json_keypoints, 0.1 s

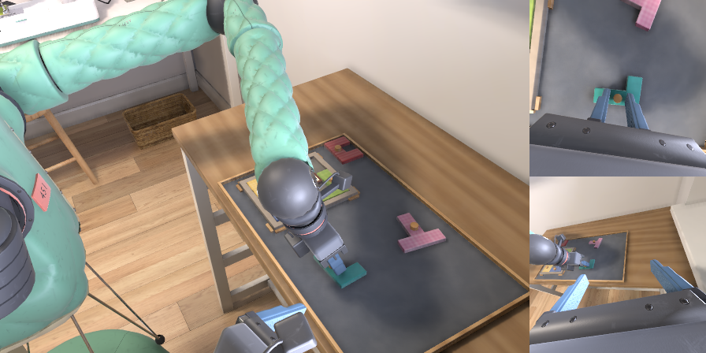R 433 -571 1000, 80 28 -52, 30 -95 -6, 110. L 575 -311 800, 35 0 -94, 3 -100 1, 28. Camera 297 -813 1460, 25 74 -63, 91 -40 -9
{"right": {"points": [336.1, -604.8, 1062.9, 413.2, -508.9, 1003.9, 452.1, -632.7, 996.6]}, "left": {"points": [533.0, -311.6, 913.0, 575.3, -335.1, 800.6, 573.9, -287.2, 800.3]}}

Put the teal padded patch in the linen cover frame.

{"right": {"points": [336.2, -604.9, 1062.8, 413.2, -508.9, 1003.9, 452.2, -632.7, 996.5]}, "left": {"points": [533.6, -311.3, 913.3, 575.5, -320.8, 800.8, 574.9, -300.8, 800.7]}}
